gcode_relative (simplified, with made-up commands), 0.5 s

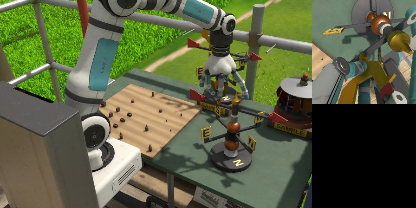R 538 -180 274, -5 -4 -100, -100 9 5, 0, tips 0 -6 145, 89 -29 145, 5 6 148, -5 7 145, -89 -29 145. Base. Camera -421 -590 901, 68 49 -54, 56 -83 -5

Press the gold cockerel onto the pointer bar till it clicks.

G91 G1 X0.9 Y0.0 Z21.4 A0.0 B0.0 C0.0 S42.2
